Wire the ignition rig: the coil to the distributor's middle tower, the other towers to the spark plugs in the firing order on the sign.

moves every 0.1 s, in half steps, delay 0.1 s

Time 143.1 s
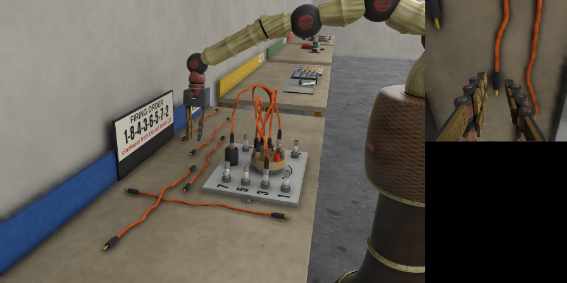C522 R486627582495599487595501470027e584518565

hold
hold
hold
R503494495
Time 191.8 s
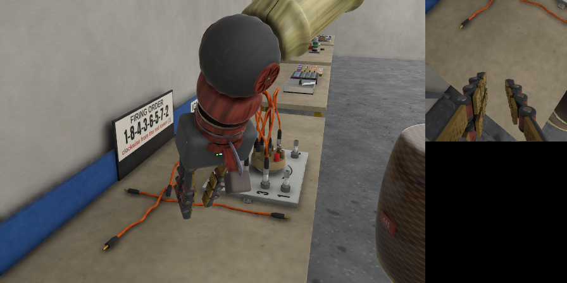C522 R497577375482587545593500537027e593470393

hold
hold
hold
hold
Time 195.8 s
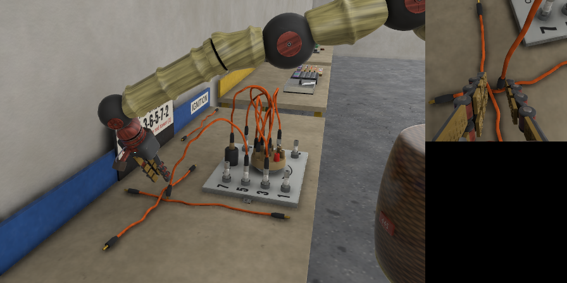C522 R466621485527583548587500451027e544521436

hold
R504496497
R505496495
hold
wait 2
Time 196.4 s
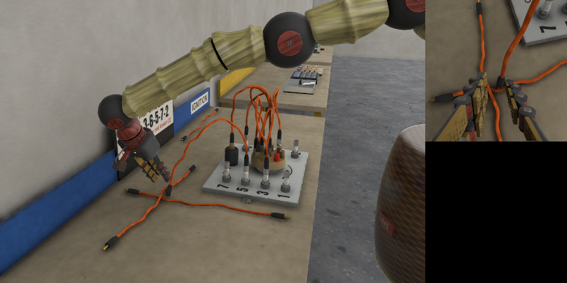C522 R466621484527583548587500451027e544521436

R509506502500510500500
R512518508498520500500
R517532515496530503500
R520538518495536505500
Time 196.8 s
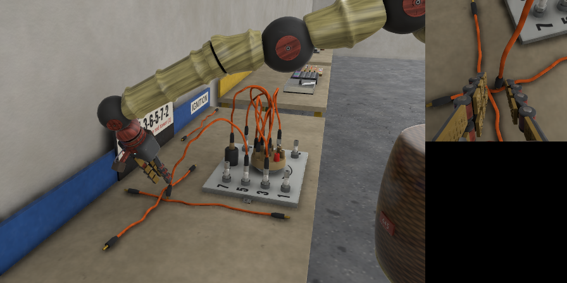C522 R467623485530584546584500445027e543524437

R522536516496536503500
R521530512496530503500
R518522509498522502500
R513512505498516502500
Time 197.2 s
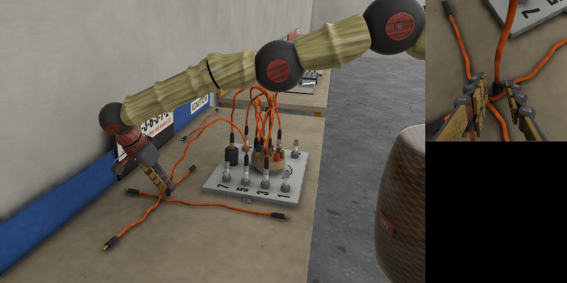C522 R470632488538586535568500427027e541536443

Re487516507
hold
hold
hold
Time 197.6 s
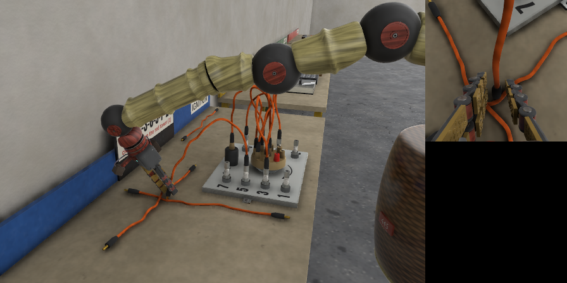C522 R471634489540586532563500422027e540536445

R506494499500500502473
hold
R506496499500500500500
R505496497
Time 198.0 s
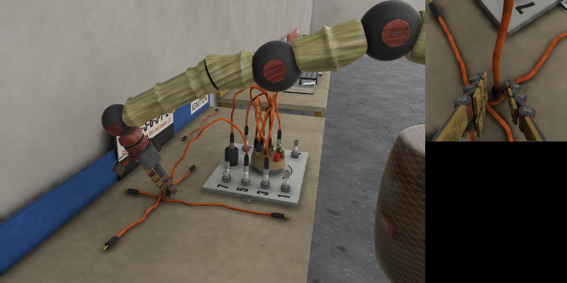C522 R471634489539586532563500422027e540536445

hold
hold
hold
hold
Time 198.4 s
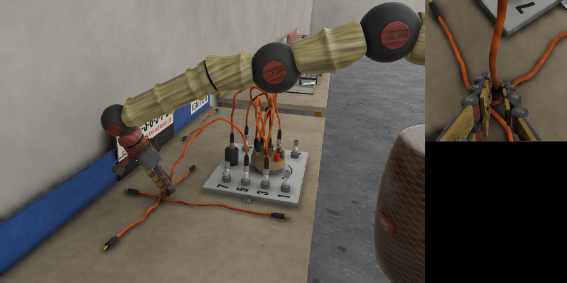C522 R471634489540586532563500422014e540536445

hold
hold
hold
hold
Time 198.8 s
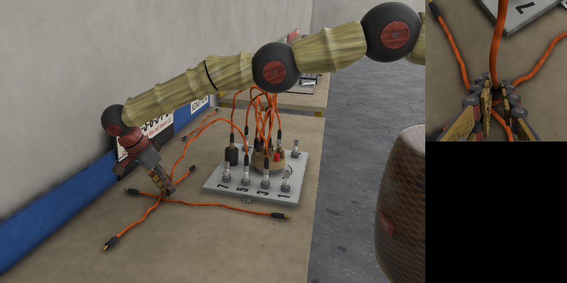C522 R471634489540586532563500422013e540536445

R507472496
R509448496500498500500
R515434493498494502500
R529438490496490501500
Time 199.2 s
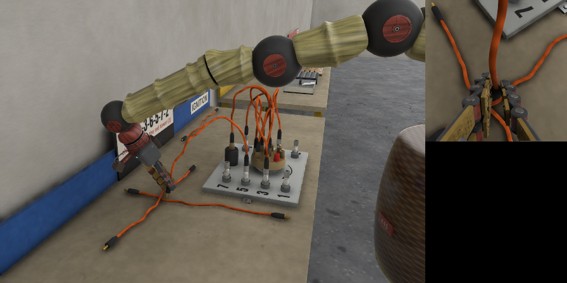C522 R471628489539586532564500423013e541526444

R532440487494488501500
R542448484490482502500
R557464478486474503500
R568474474486470503500
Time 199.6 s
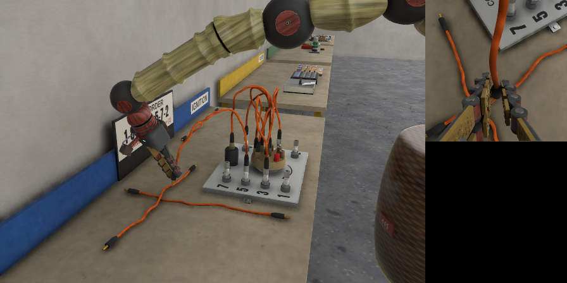C522 R477618487535588532571498429013e545509443

R576476471485466505500
R582474469483462505500
R589474468480458504500
R597474464476454505500
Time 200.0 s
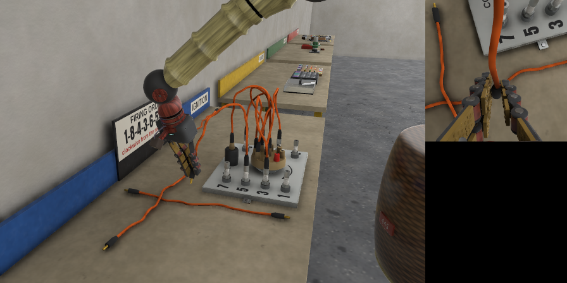C522 R495613480521593529588495453013e563481440

R604474461475448505500
R609472462475446507500
R609470466476446505500
R603472475478444504500
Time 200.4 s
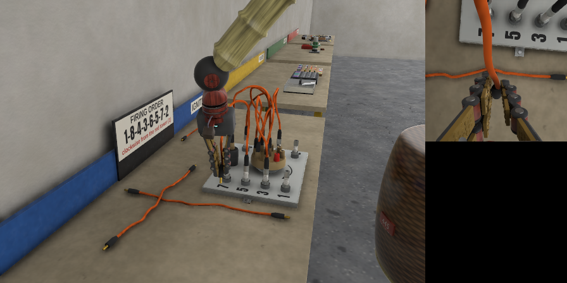C522 R513609473508598520599495485013e578466439

R593474487481442506500
R584476502483442505500
R576474515487442507500
R567476529491442508500
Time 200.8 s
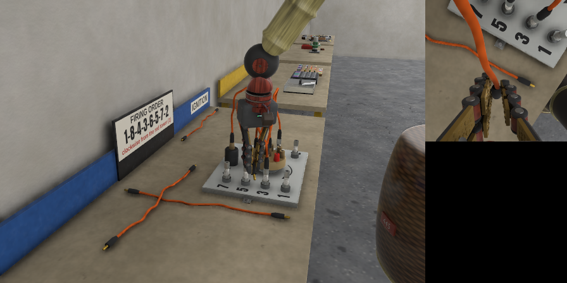C522 R533605469497600508596501527013e595453440

R558478537493442507500
R550480547498442509500
R544482555500440510500
R538482560502438510500
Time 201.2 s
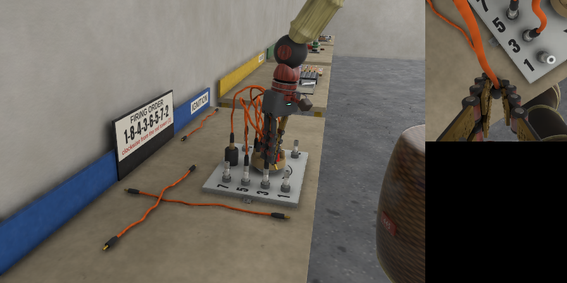C522 R546600476489599500577508563013e607448444

R536482560502438512500
R535482562502440512500
R539484564503440514500
R541482571505440517500
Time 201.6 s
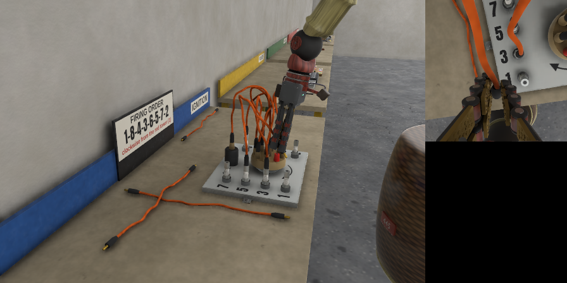C522 R554598489481598494542513590013e615448449

R547484580506444521500
R551488594510452529500
R555496603511464536500
R556504607511482547500
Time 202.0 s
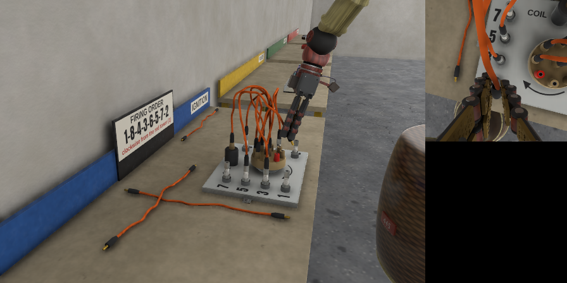C522 R563595506469594488502513599013e623453455

R556510607513498553500
R553516602511512555500
R544520597509520555500
R507528586508520549500
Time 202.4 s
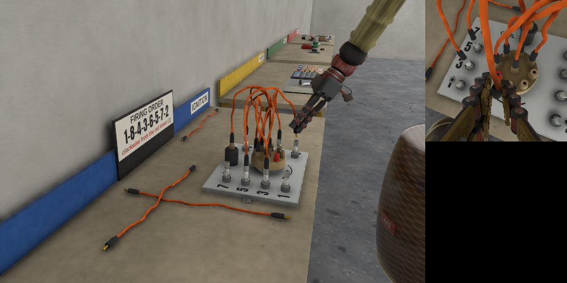C522 R574597529438578493494505600013e634466466

R463538573508518541500
R432540546505514525500
R422532518504508511500
R433520499
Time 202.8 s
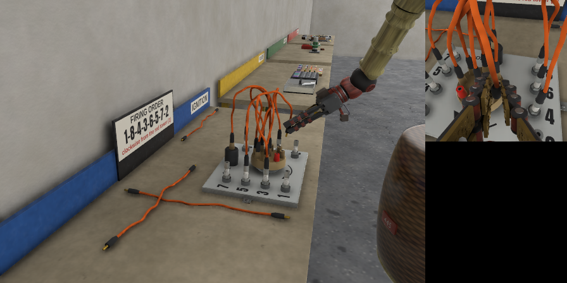C522 R570605545418557504505500600013e637484477

R452512493
R474504493
Re480472553
R500498498
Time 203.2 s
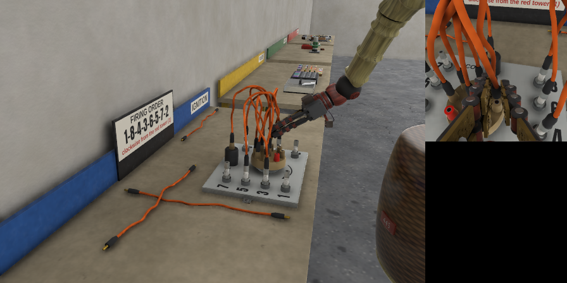C522 R560608545417556506507499600013e632487478

hold
Re484470552
hold
R499496496
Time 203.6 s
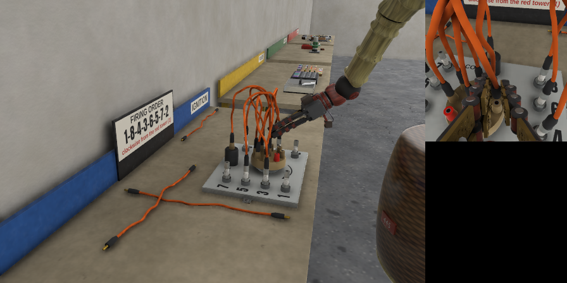C522 R560608545417556506507499600013e632488478

R499496496
R499496496
Re486470552
Re486470552
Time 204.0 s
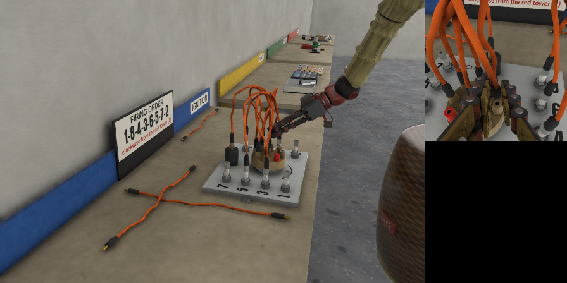C522 R559608545418556506506499600013e632488478

Re488470551
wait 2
R498504498496500480500
R494510499495500462500
R494506501498500468500
R498506500
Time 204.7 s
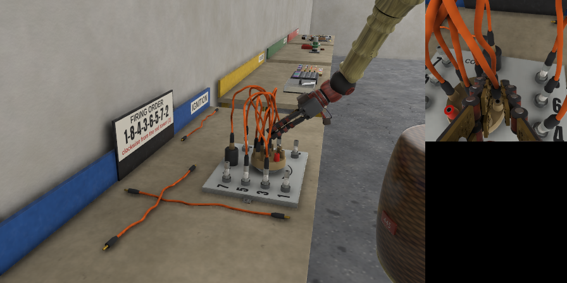C522 R558610545425566504506501600013e629484478

R504506497
R504506499
R504512499
R504516497
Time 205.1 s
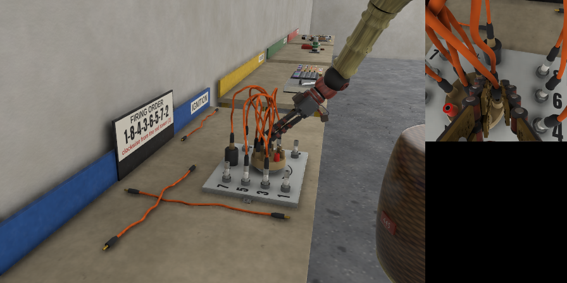C522 R558611545429570504506501600013e627483478

R502518498
Re489492516
hold
hold
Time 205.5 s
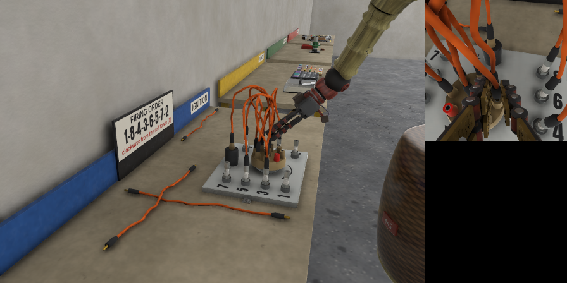C522 R558611545428569504506501600013e627483480

R502506498
R502494498
R504494497
R504494499
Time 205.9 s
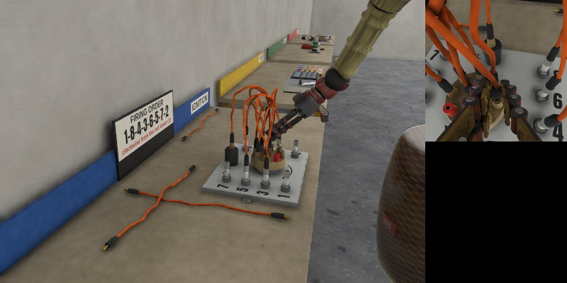C522 R558611545429570504506501600013e627482480

R505498497502500500500
R504504497
R503510495
R504516497
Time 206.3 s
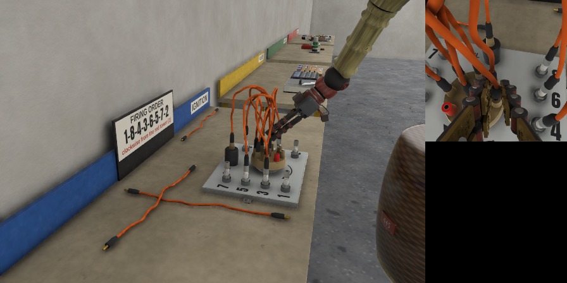C522 R558611546429570505506500600013e627482479

hold
hold
R501504496
R501496496
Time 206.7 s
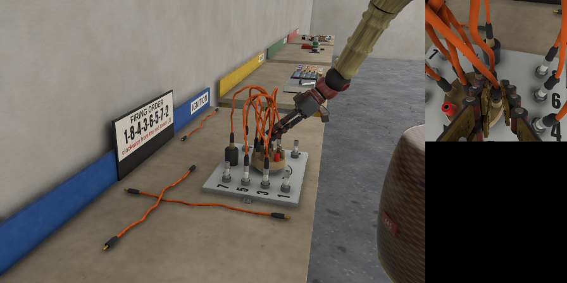C522 R558611546428570504506500600013e627483480

R501494494
R501494494498500500500
R503500493
R504506497
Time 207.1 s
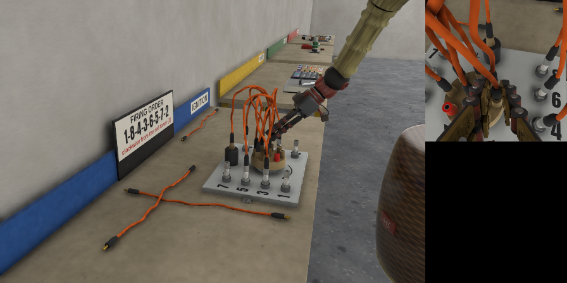C522 R558611545429571504506500600013e627482479

R504510497
R499512496
hold
R499504496
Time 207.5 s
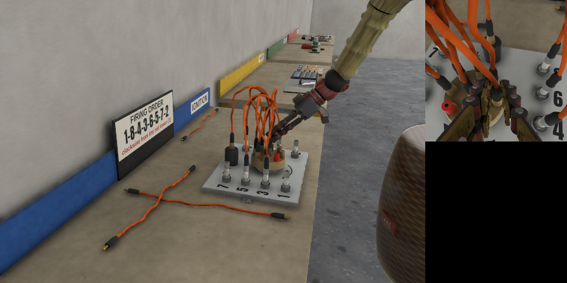C522 R558613545429571504506501600013e627483480

hold
hold
R499510496499500496500
R499520496498500492500
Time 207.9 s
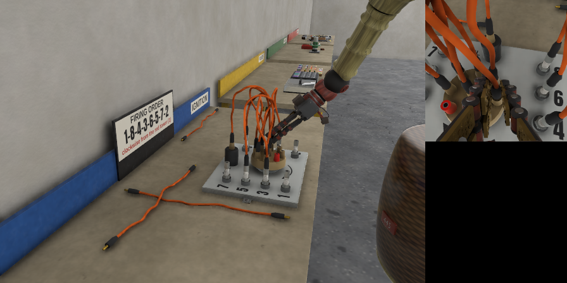C522 R558613545430571504506501600013e627483480

R499522496
R499520496497502496500
R499518496
R499520496
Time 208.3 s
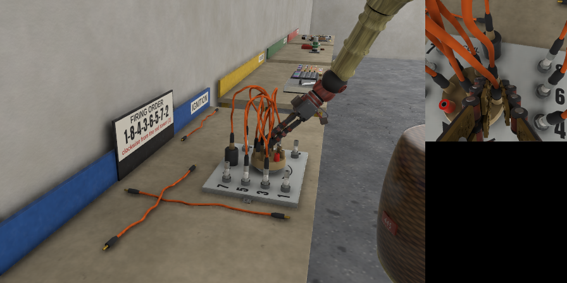C522 R558615545432573503506501600013e626484481

hold
hold
R501508496
R501498496
R501496496
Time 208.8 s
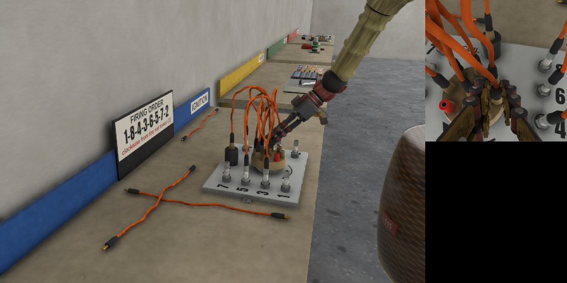C522 R558615545431573503507502600013e626484481

hold
R503496495
hold
hold
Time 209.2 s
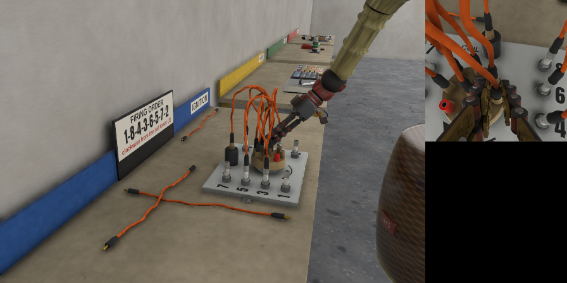C522 R558615545432573503507502600013e626483481

hold
R503496495500500500514
hold
hold
hold
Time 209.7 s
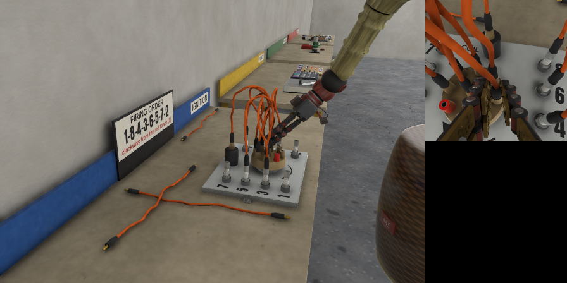C522 R558615545432573504507501600013e626483480

hold
hold
hold
hold
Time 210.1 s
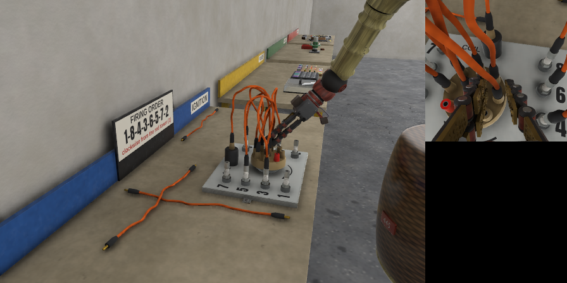C522 R558615545432573503507502600027e626483480

hold
hold
R502496498
hold
R502496500
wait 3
R524488497
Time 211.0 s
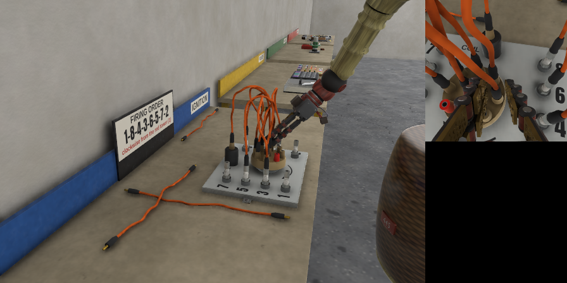C522 R558615545432574503507502600027e626483480

R548478495
R574464493
R582452490500500498500
R557424480500500490500
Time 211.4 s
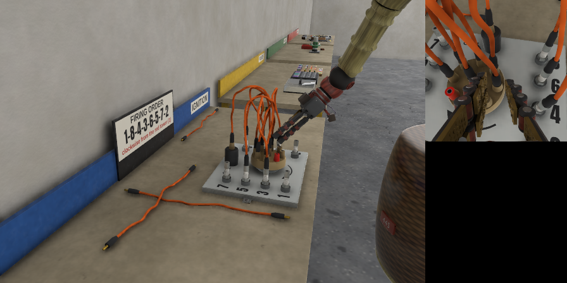C522 R566612545432573504507502600027e630479478

R518400470498500482500
R480388463500500478500
R461388459499500476500
R453388458497500474500
